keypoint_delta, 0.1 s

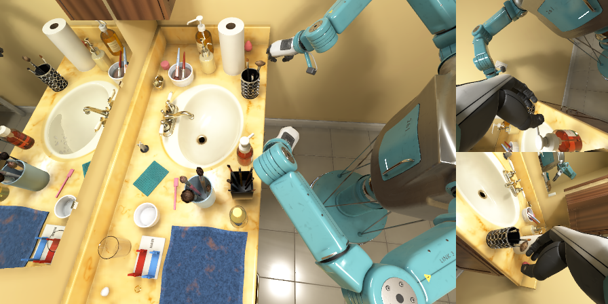R 144 630 664, 10 87 48, -97 -2 25, 19, tips 15 30 124, 21 63 125, 4 64 125. L 98 609 290, -20 94 28, -62 9 -78, 28, tips 15 -25 124, 21 -68 125, 4 -68 125. Base. Camera 859, -7 91 41, 100 8 0

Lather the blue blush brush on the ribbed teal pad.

R499500500496500500505501498t500500500i500499500m500499500 L499500500504500503498501496t500500500i500500500m500500500 B558474515
